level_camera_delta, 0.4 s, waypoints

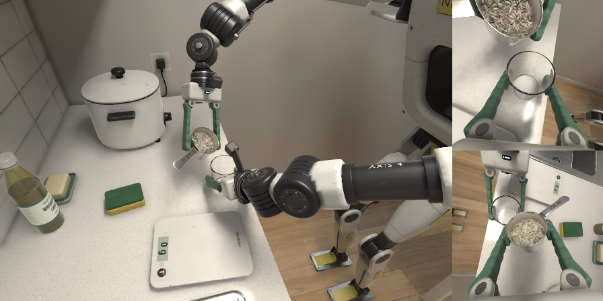R -58 430 541, 0 83 -56, -81 -33 -48, 76. L 5 520 506, -32 60 73, 92 0 40, 74. Camera 1471, 1 64 77, 100 -2 0

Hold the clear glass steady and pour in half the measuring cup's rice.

R509494495512500519479 L500501500500499500490
